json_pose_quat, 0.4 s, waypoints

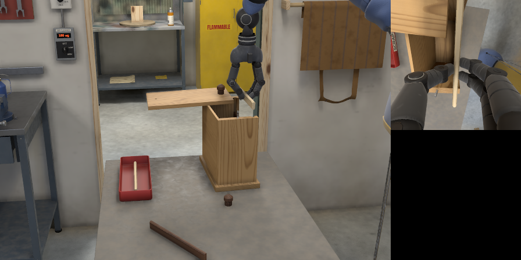R 631 -203 312, 1 -3 -100, -97 -26 0, 5, tips 0 -13 176, 15 14 178, -15 14 178. Base. Camera 669 1509 797, 8 -94 -34, -100 -8 -1
{"arm": {"position": [0.631, -0.203, 0.312], "rotation": [0.009, 0.792, -0.610, 0.010], "gripper": 0.005, "thumb": [0.000, -0.013, 0.176], "index": [0.015, 0.014, 0.178], "middle": [-0.015, 0.014, 0.178]}, "base": [0.000, 0.000, 0.000]}

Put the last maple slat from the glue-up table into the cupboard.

{"arm": {"position": [0.629, -0.204, 0.295], "rotation": [0.014, 0.792, -0.610, 0.010], "gripper": 0.000, "thumb": [0.000, 0.000, 0.170], "index": [0.015, 0.003, 0.174], "middle": [-0.015, 0.004, 0.173]}}
